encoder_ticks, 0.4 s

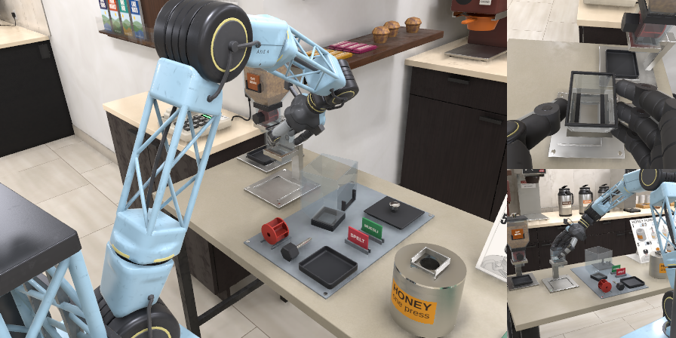R joints 15 21 15 99 46 61 -15, 732 161 181, 14 70 -71, 98 -18 2, 54, tips 0 -40 176, 30 38 178, 0 38 178, -30 37 178. Torso joints 254. Base. Camera -205 -549 697, 66 59 -47, 64 -77 -6
2214,2282,2217,3177,2573,2741,1881,54,0,-40,176,30,38,178,0,38,178,-30,37,178,254,0,0,2048

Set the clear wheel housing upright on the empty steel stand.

2214,2282,2218,3178,2573,2740,1880,68,0,-48,176,30,45,178,0,45,178,-30,45,178,254,0,0,2048
